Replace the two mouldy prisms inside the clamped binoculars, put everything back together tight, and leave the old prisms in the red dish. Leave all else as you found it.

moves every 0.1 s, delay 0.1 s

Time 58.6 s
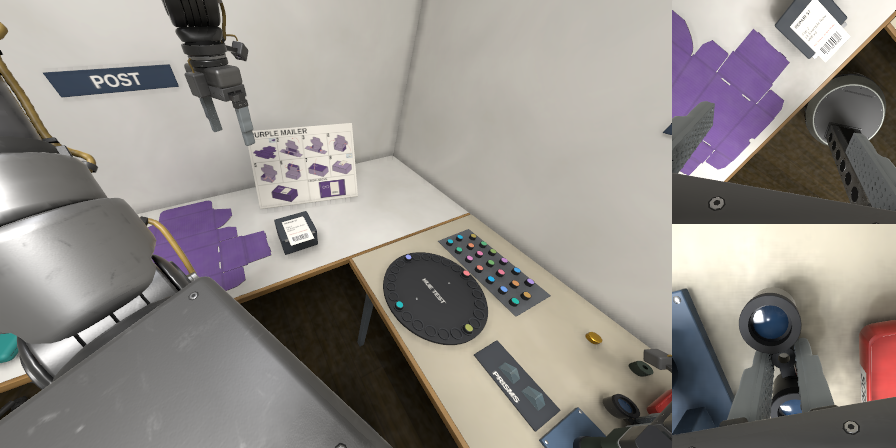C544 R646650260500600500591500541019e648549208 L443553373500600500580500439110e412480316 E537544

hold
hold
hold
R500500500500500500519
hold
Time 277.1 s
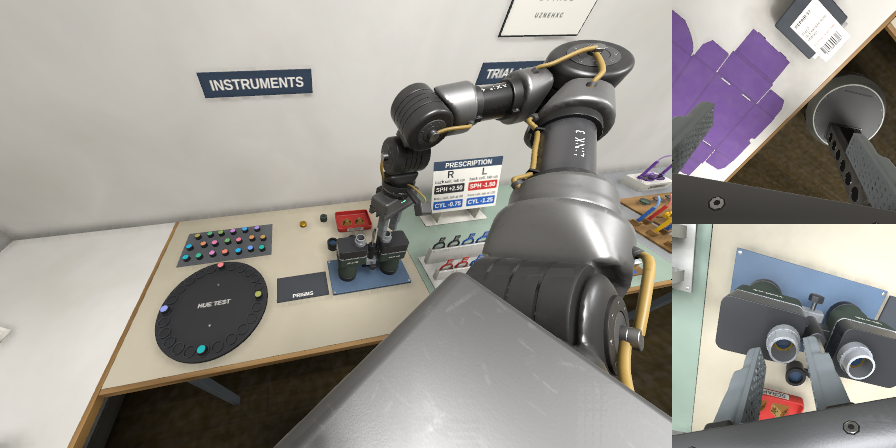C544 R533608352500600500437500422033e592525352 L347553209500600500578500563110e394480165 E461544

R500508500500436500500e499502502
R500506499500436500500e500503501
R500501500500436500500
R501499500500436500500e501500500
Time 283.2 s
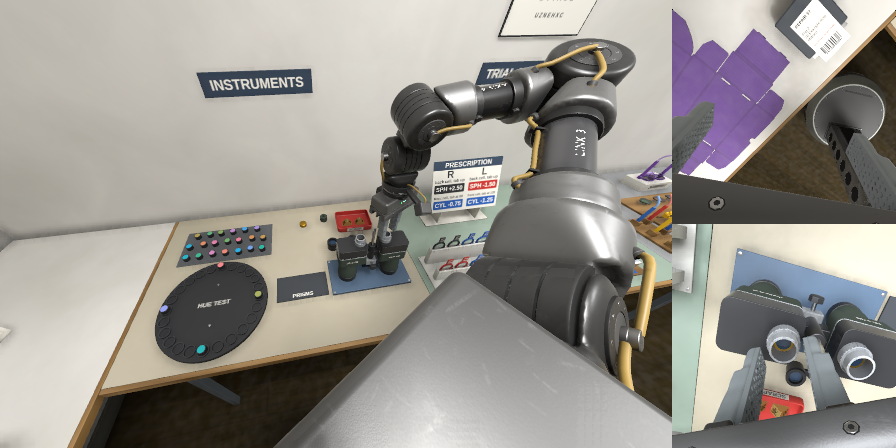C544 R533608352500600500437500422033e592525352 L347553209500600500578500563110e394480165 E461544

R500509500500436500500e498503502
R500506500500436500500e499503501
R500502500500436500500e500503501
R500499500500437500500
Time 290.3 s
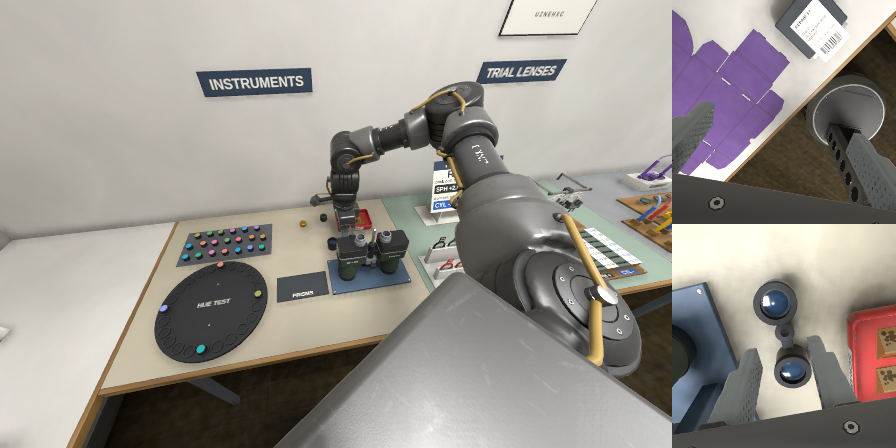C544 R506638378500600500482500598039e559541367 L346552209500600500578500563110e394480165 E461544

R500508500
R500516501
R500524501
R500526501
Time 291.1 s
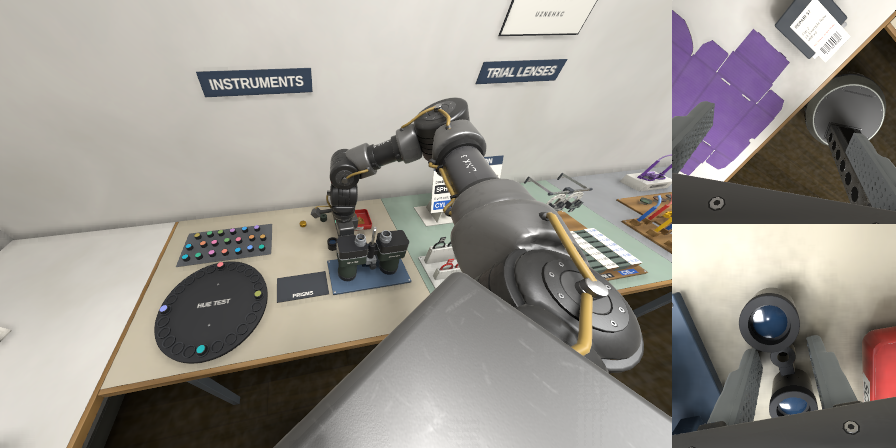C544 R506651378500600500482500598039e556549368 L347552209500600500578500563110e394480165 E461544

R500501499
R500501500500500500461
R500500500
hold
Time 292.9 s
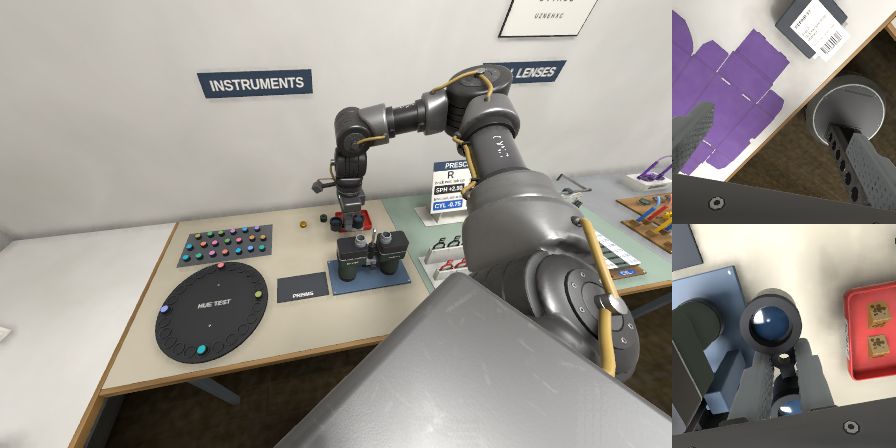C544 R510619373500600501483499598019e567531363 L347553209500600500578500562110e394480165 E461544

R518456474e524470485
R522462469e526475484
R524469466e527478483
R523477467e526484485
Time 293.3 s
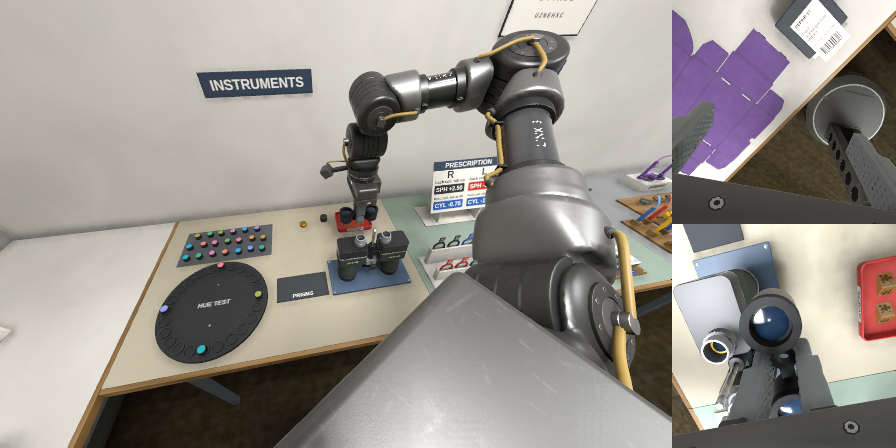C544 R518603361500600501483499598019e577520357 L347553209500600500578500563110e394480165 E461544

R520486471e522493489
R515495478e516501494
R511501485e511502496
R505502493
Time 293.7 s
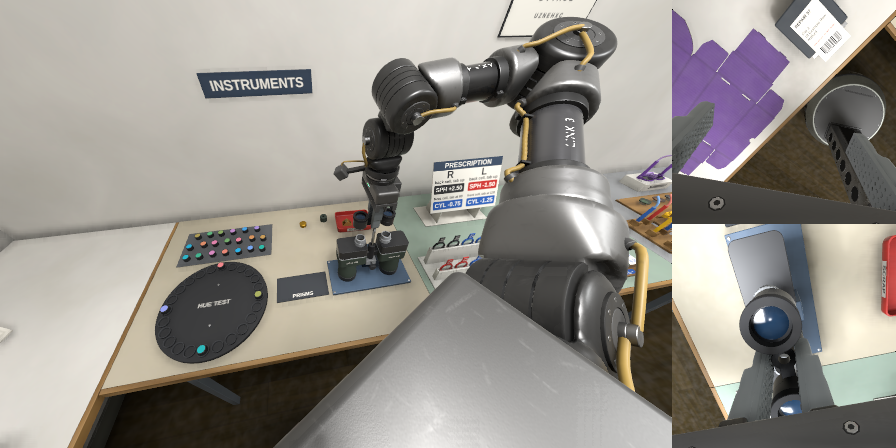C544 R524600352500600500483500598019e584519354 L346553209500600500578500563110e394480165 E461544

hold
hold
R500505499500501500500
R500511499
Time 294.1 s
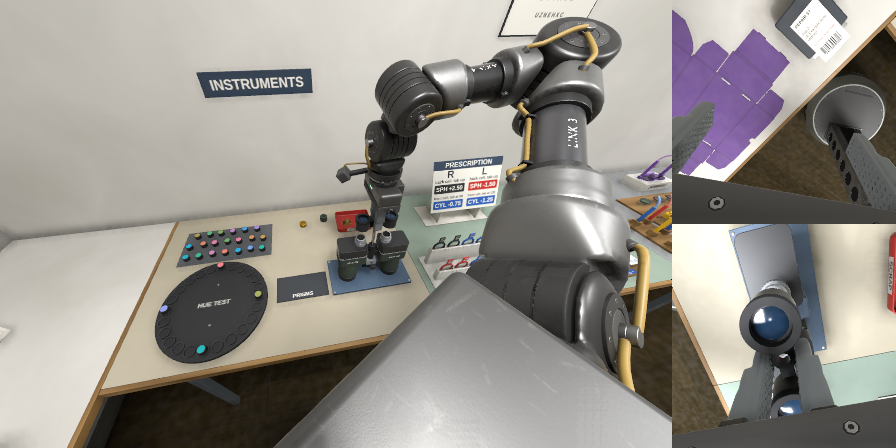C544 R525600351500600500483500599019e584519354 L347553209500600500578500563110e394480165 E461544

R500513500
R500511500
hold
R500503499
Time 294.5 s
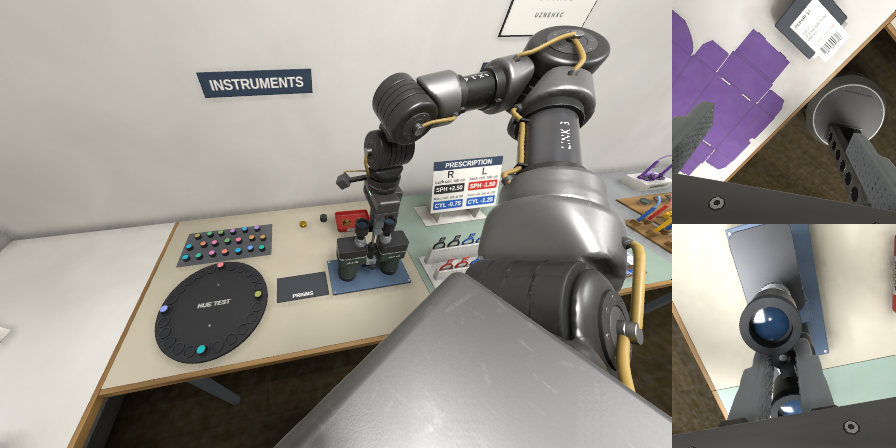C544 R525604351500600500484500599019e584521355 L346553209500600500578500563110e394480165 E461544

hold
hold
R500500500
R500503500
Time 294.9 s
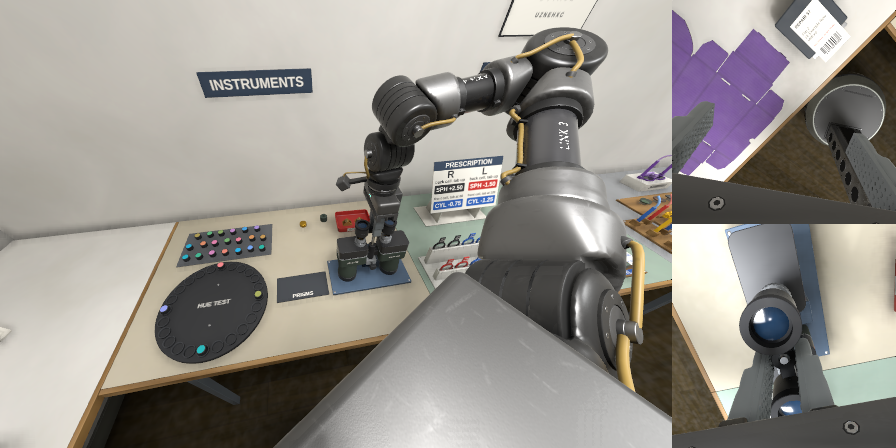C544 R525605351500600500483500599019e584521355 L347553209500600500578500563110e394480165 E461544

R500510500
R500516500
R500517500
R500512500
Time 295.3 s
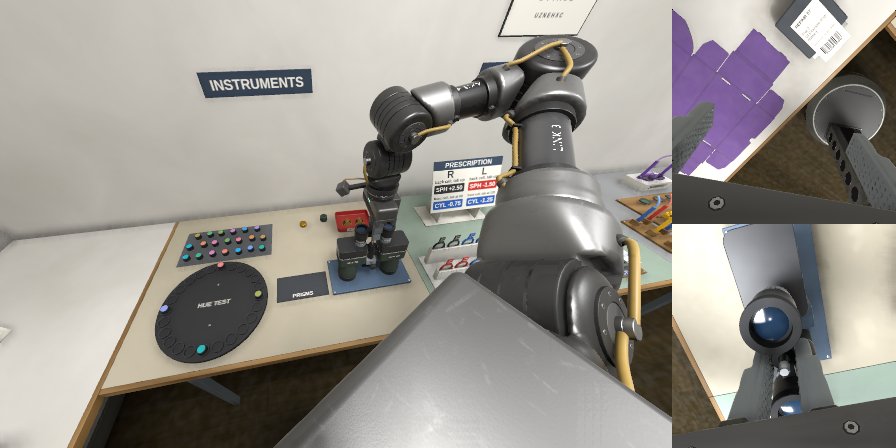C544 R525610351500600500483500599019e583524357 L347553209500600500578500563110e394480165 E461544

hold
hold
R500500499500500501519
hold
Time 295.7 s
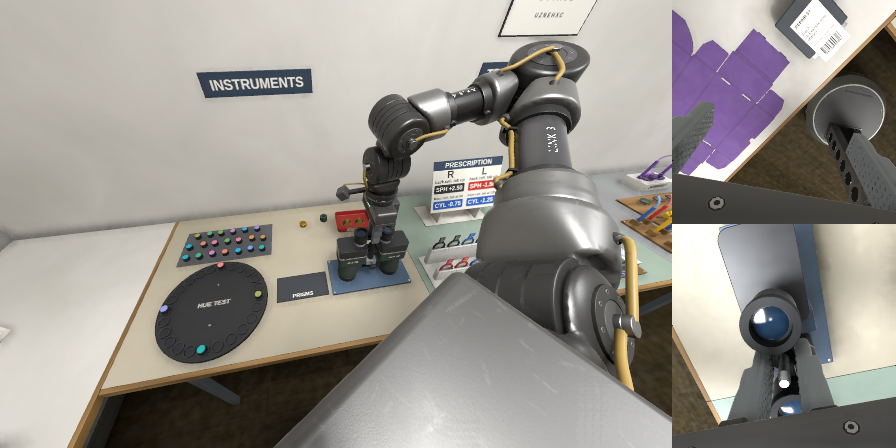C544 R525612351500600500483500599019e583525357 L347553209500600500578500563110e394480165 E461544

hold
hold
hold
hold
hold
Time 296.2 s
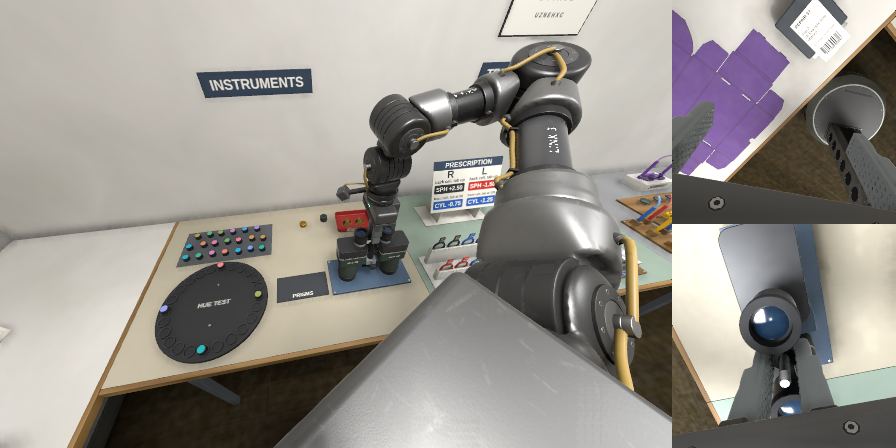C544 R525612351500600500483500599026e583525357 L347553209500600500578500563110e394480165 E461544

hold
hold
hold
R500490501500498500500
R499478502500492500504e501486494
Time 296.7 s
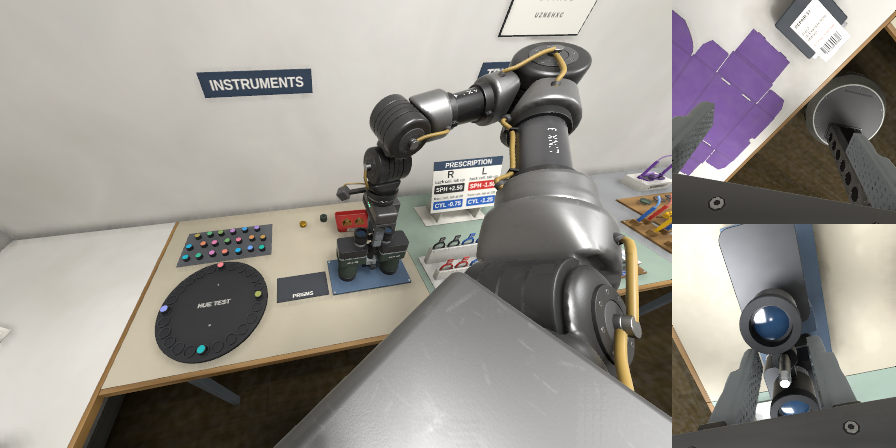C544 R525612351499600500483500599038e583525356 L347553209500600500578500563110e394480165 E461544

R496468506500475500500e500480492
R492465512500457499500e495480494
R485476523500445500500e487486499
R479491534500441500500e478491505
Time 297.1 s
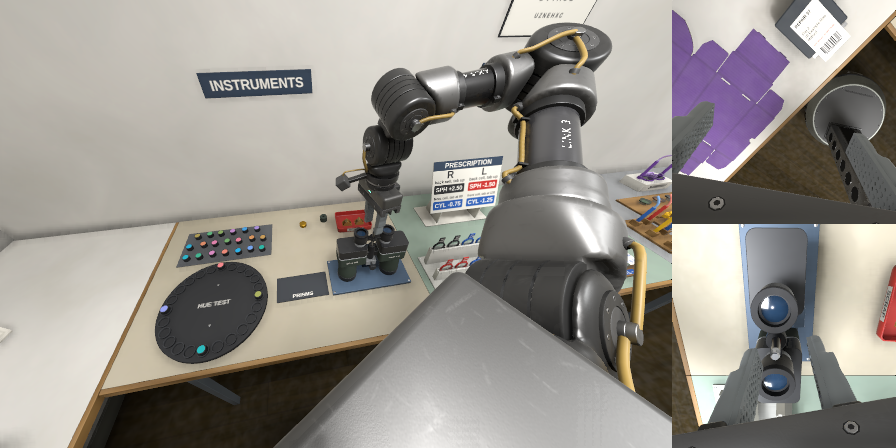C544 R522599354500600500445500583038e581518355 L346553209500600500578500563110e394480165 E461544

R475508543500442500500e470498510
R473520546500446500500e465504513
R472528546501450500500e462508514
R473532544501453501500e461511514
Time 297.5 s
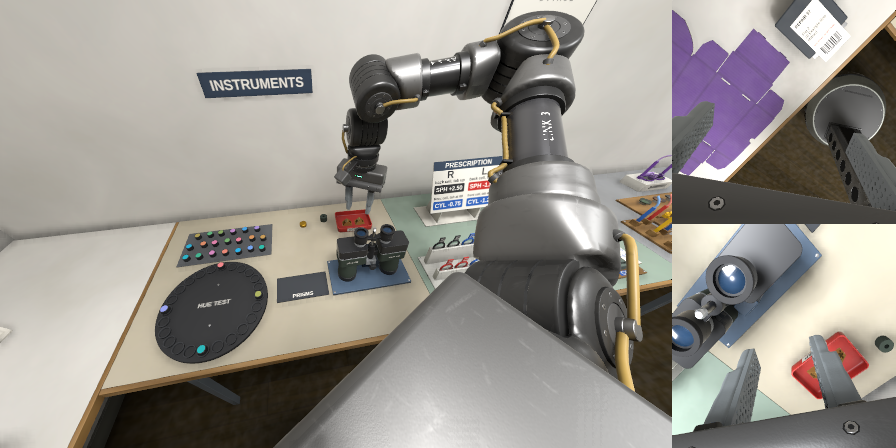C544 R512603371500600499402500520042e568518359 L347553209500600500578500563110e394480165 E461544

R474534542501456501500e462518514
R475536541501458501500e462524514
R476538541501458501500e463531513
R476539540501458501500e462536512
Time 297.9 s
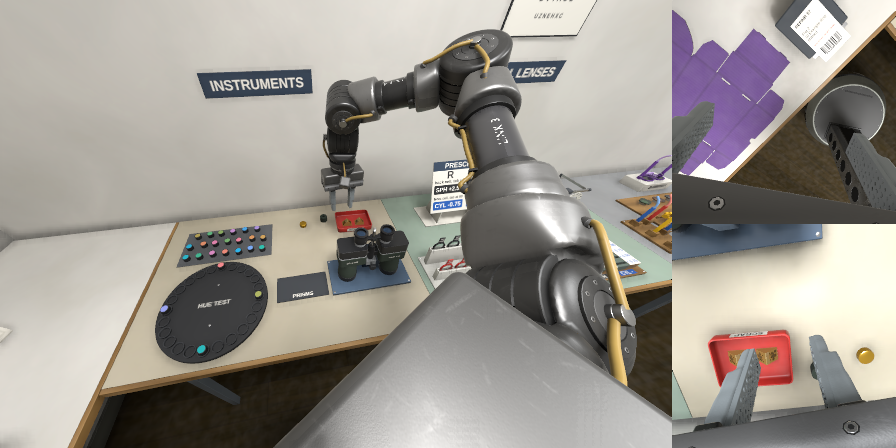C544 R502617388500600499408500460042e552527365 L347553209500600500578500563110e394480165 E461544

R477541539501456501500e461537509
R478540537501454501500e458538506
R480537533501452500500e458536502
R482533528501451500500e462534500
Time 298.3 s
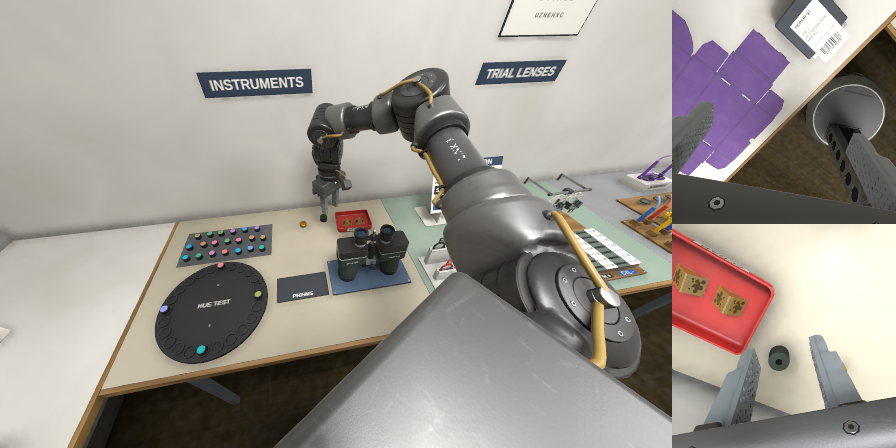C544 R493632403500600499450499414042e535542367 L347553209500600500578500563110e394480165 E461544

R487526520501451501500e471528498
R493518513501454501500e481519497
R497510507501470500500e488511497
R499504502501487500500
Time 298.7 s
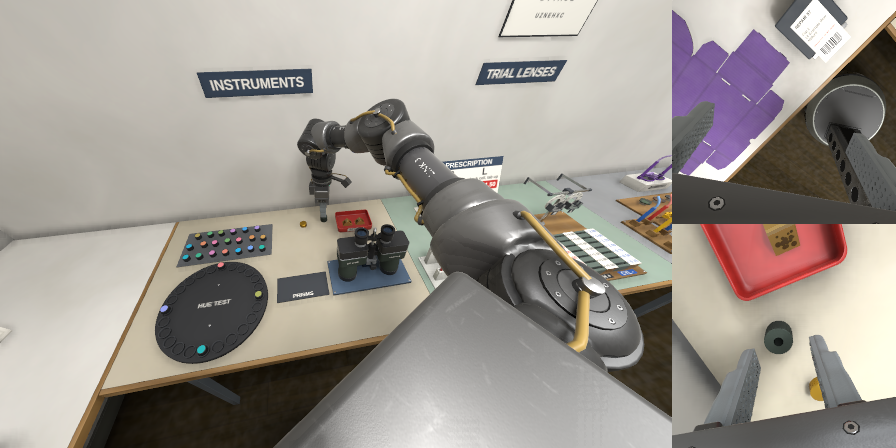C544 R488642411500600500512500401042e525551366 L347554209500600500578500562110e394481165 E461544

hold
hold
hold
R501511501
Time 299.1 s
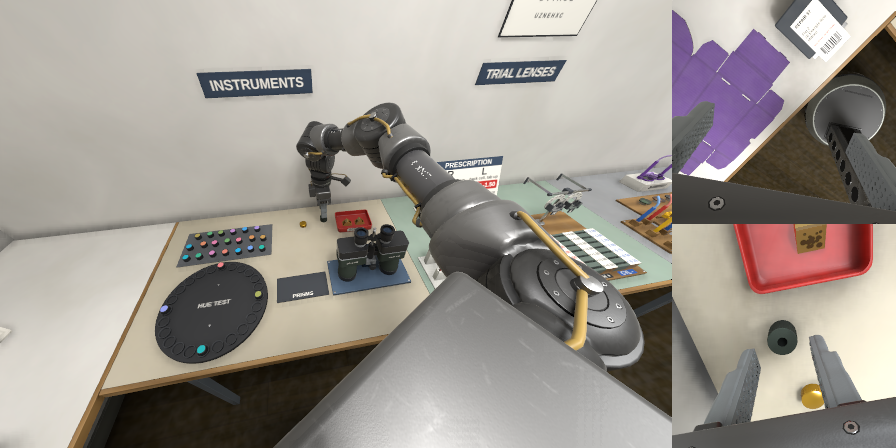C544 R488642411500600500517500402042e525550366 L346553209500600500578500563110e394480165 E461544

R501521501
R500524500
R499518500
R500511500
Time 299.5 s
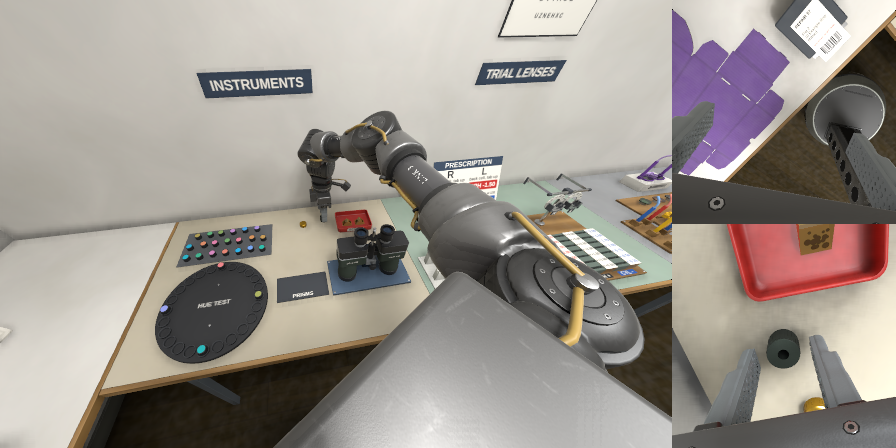C544 R488649411500600500517500401042e524556366 L347553209500600500578500563110e394480165 E461544

R501504500
R501501500
hold
R500500500500500500460
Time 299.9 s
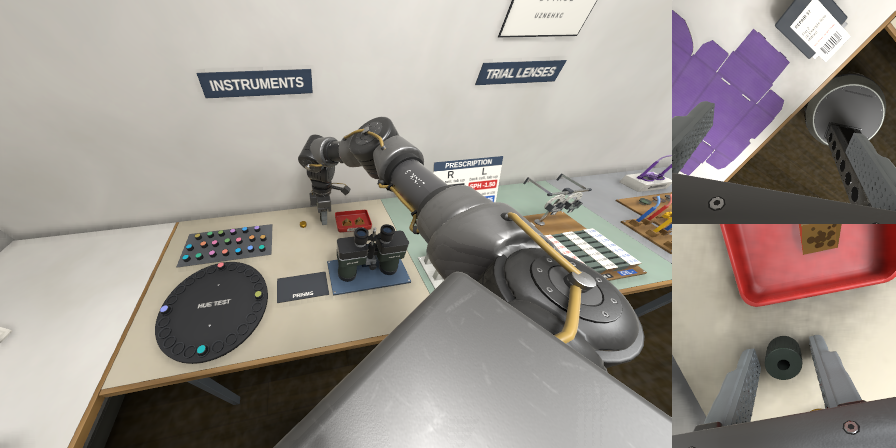C544 R488651411500600500517500401042e523557366 L347553209500600500578500563110e394480165 E461544

R500500500500500500460
R500500500500500500460
R500500500500500500465
hold
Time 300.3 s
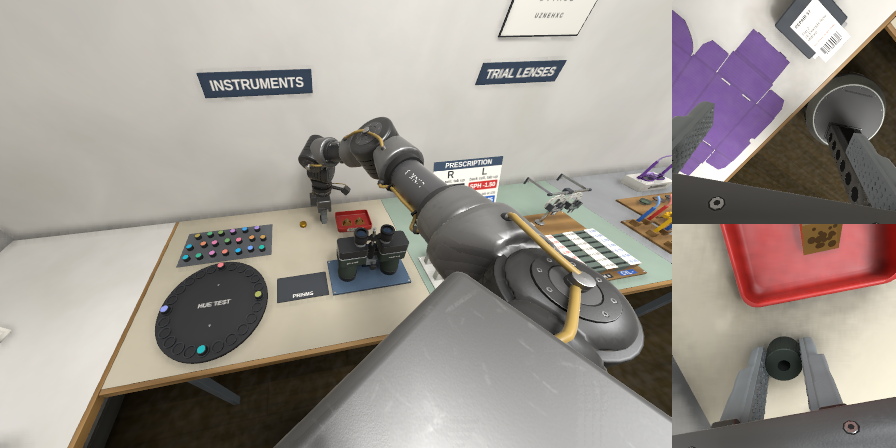C544 R488651411500600500517500401026e523557366 L347553209500600500578500563110e394480165 E461544

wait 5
R501491499
R503481496
R508470487
R513464477
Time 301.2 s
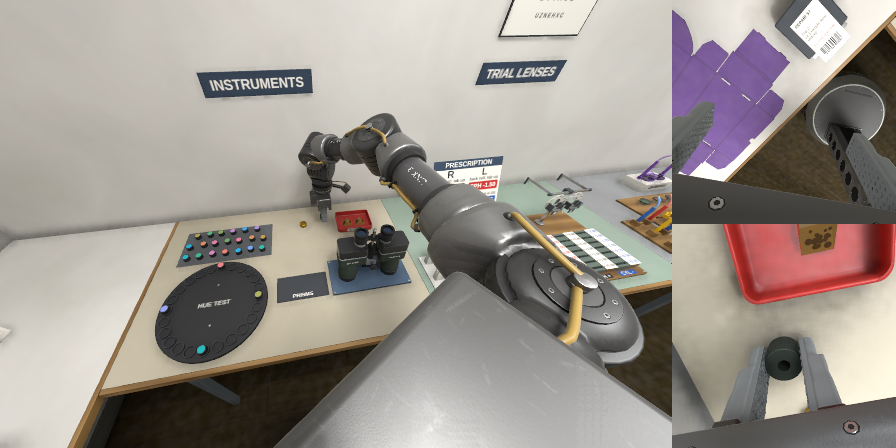C544 R489646410500600500517500401026e529551367 L347553209500600500578500563110e394480165 E461544

R519461470
R521462467499500500500
R522464465
R522465463
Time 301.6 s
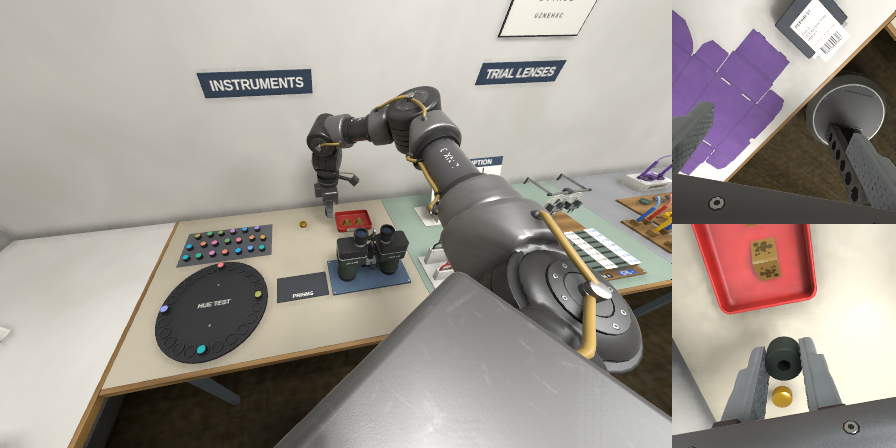C544 R496631398500600501517501401026e547540368 L346553209500600500578500563110e394480165 E461544

R522467463e539475493
R523467462e534474491
R524468461e535474489
R524470461e531475488
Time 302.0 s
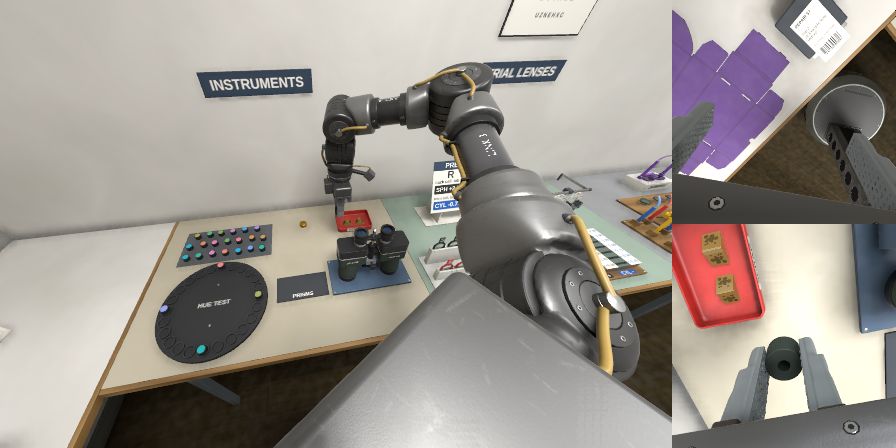C544 R505617383499600501517501401026e562530364 L347553209500600500578500563110e394480165 E461544

R525471460e531479487
R525471460e530478485
R525473459e529478483
R524475460e527482484
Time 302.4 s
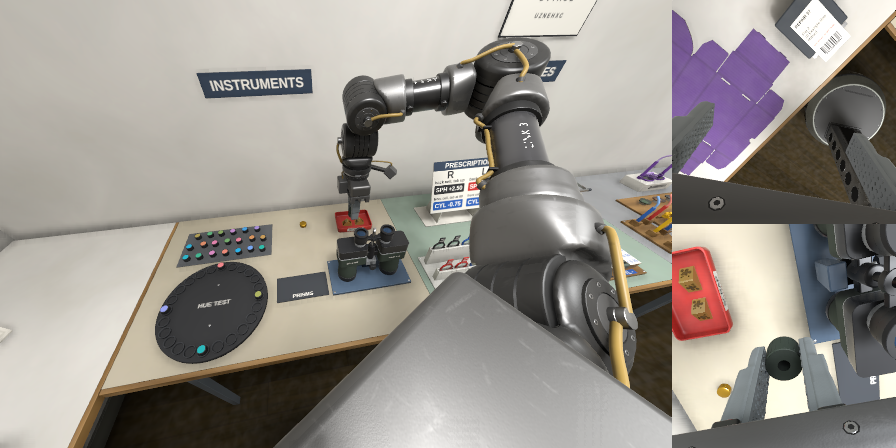C544 R515606367499600501517501401026e575521358 L347553209500600500578500563110e394480165 E461544

R522481463e524491487
R519486469e520496490
R514495478e513499494
R509501486
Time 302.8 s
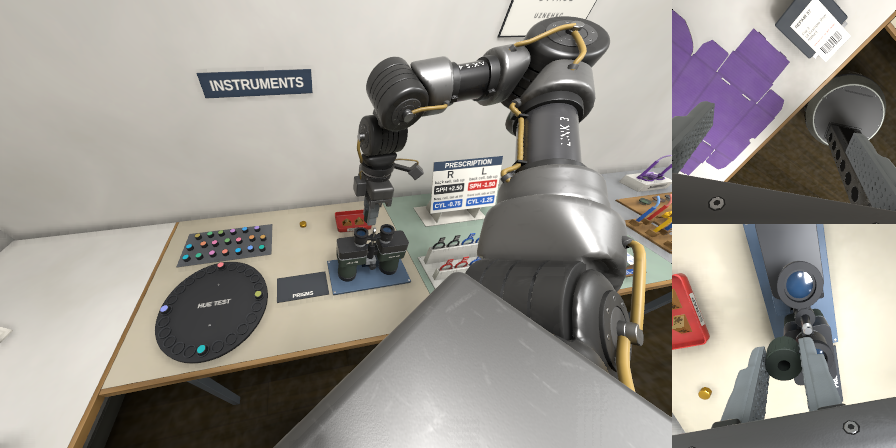C544 R523598354499600501517501401026e584518354 L346553209500600500578500563110e394480165 E461544

R504503493
hold
hold
R500506500
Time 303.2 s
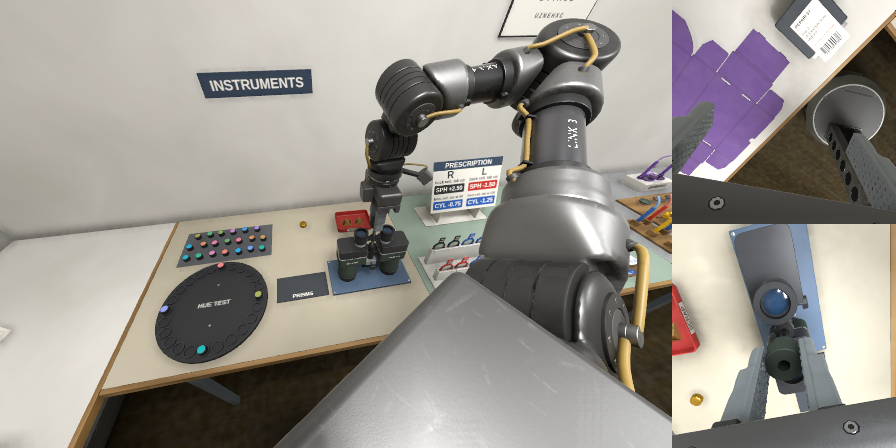C544 R525599351500600500517500401026e585519353 L347553209500600500578500563110e394480165 E461544

R500512500
R500514500
R500511500
R500506500
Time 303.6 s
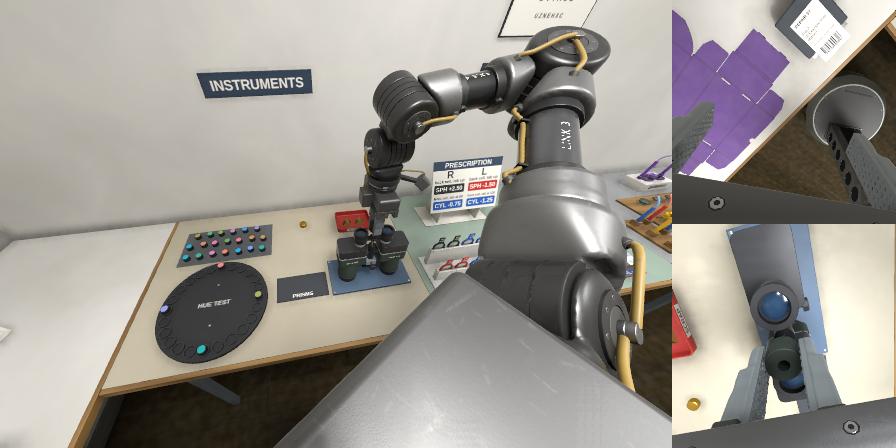C544 R525604351500600500517500401026e584521355 L347553209500600500578500563110e394480165 E461544

hold
hold
hold
R500503501500496500500
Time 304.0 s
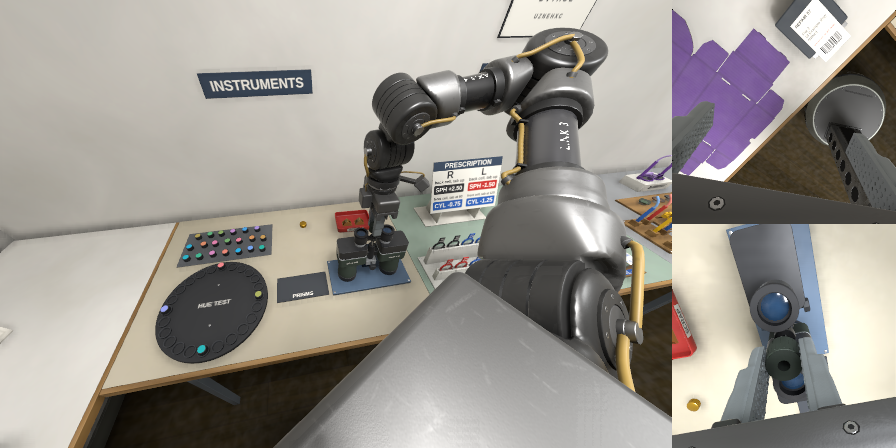C544 R525604351500600500517500401026e584521355 L347553209500600500578500563110e394480165 E461544

R500502502500492500500
R500502502500490500500
R500502502500492500500
R501502500500502500500
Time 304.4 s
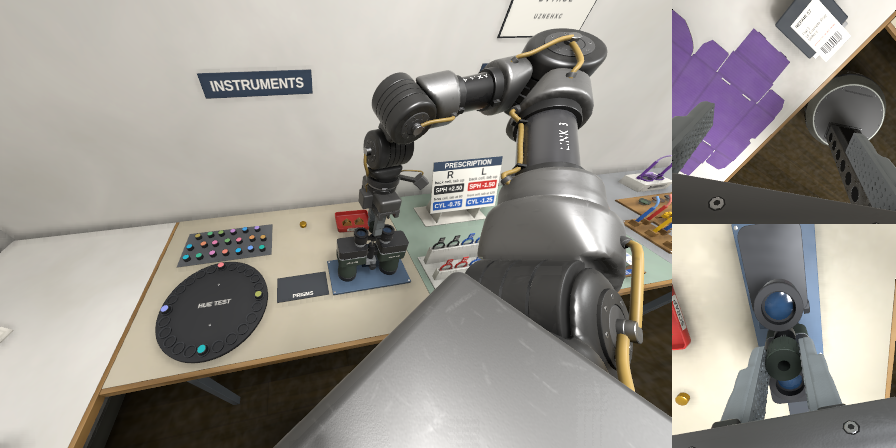C544 R525604351500600500528500404026e584522356 L347553209500600500578500563110e394480165 E461544

R501502497500512500500
R501502497500519500500
R500501498500517500500e500498499
R500500499499505500500
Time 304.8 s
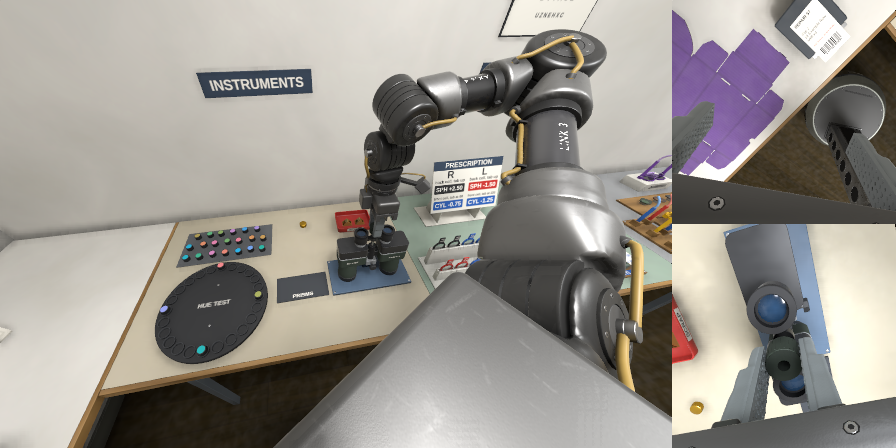C544 R525604350500600500508500400026e584521355 L346553209500600500578500563110e394480165 E461544

R500500500500491500500
R500500501500489500500
hold
hold
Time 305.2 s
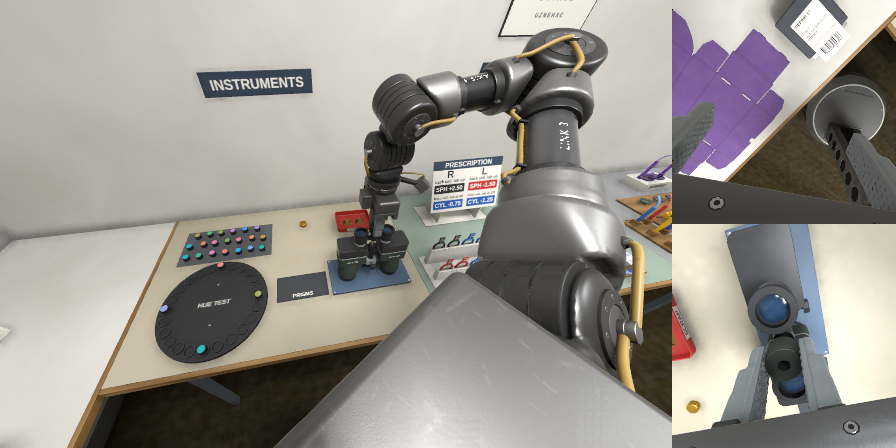C544 R525604351500600500517500401026e584521355 L346553209500600500578500563110e394480165 E461544

R500500500
hold
R500503499
R500508500
R501511500
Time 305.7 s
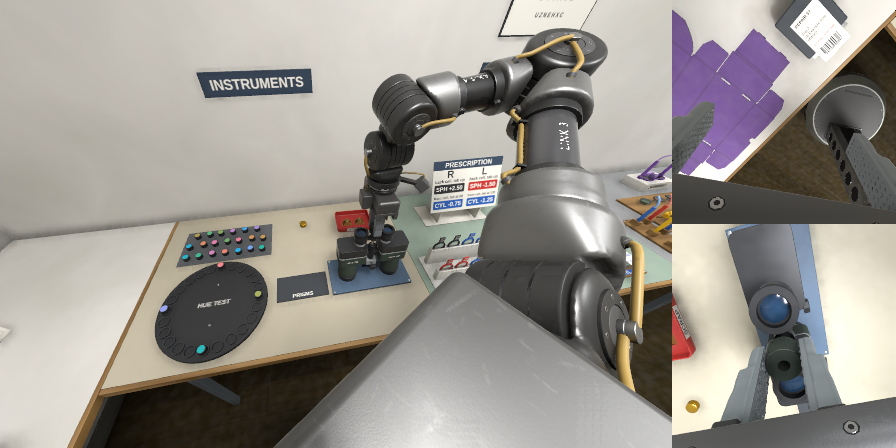C544 R525605351500600500517500401026e583522355 L347553209500600500578500563110e394480165 E461544

R501511500
R500507500
R500503500
hold
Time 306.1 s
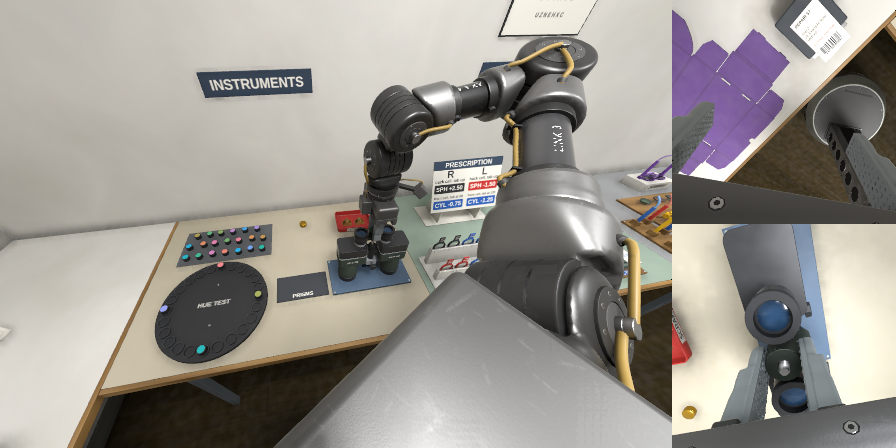C544 R525609351500600500517500401026e583524356 L347553209500600500578500563110e394480165 E461544

hold
R500500500500500500516
hold
hold
hold
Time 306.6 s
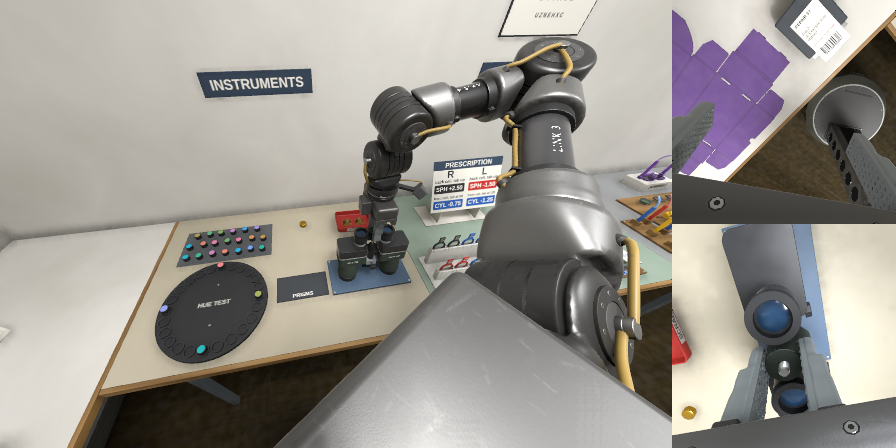C544 R525609351500600500517500401035e583524356 L347553209500600500578500563110e394480165 E461544

hold
hold
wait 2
R500491500
R500482500
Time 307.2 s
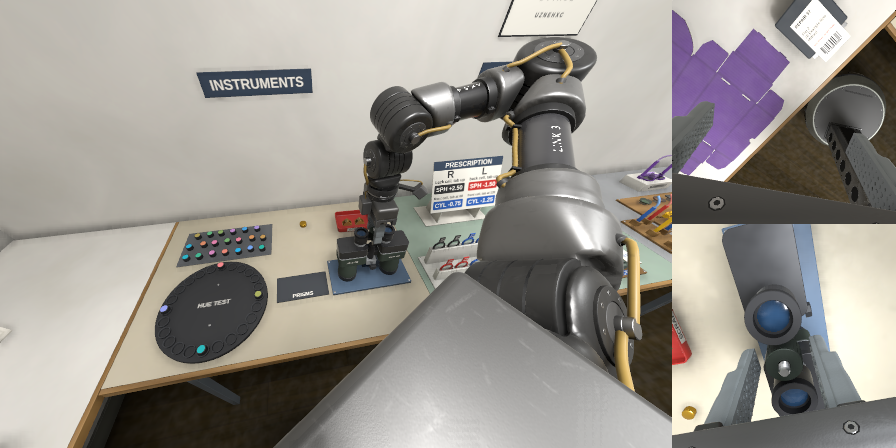C544 R525608351500600500517500401042e583523356 L347553209500600500578500563110e394480165 E461544

R497476502e501485494
R492478506e495484496
R482488517e483488502
R472501526e472495509
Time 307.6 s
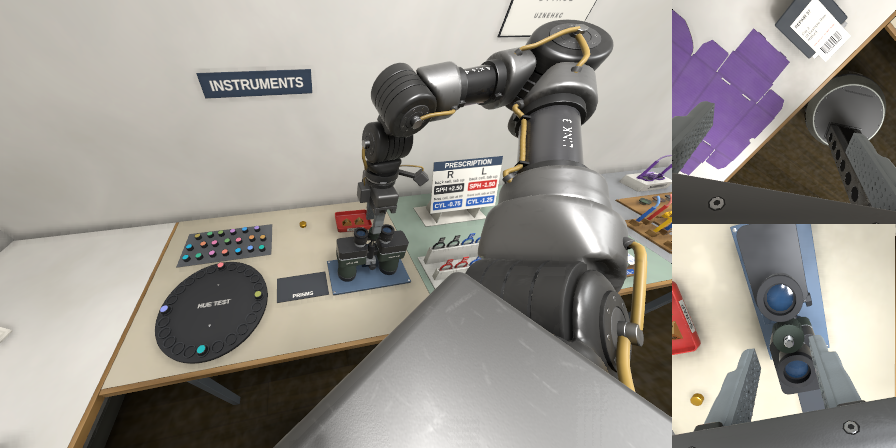C544 R521600354500600500517500401042e581518355 L346553209500600500578500563110e394480165 E461544

R465512533e463499513
R462518535e459504514
R463523536e458507513
R464525534e458510512
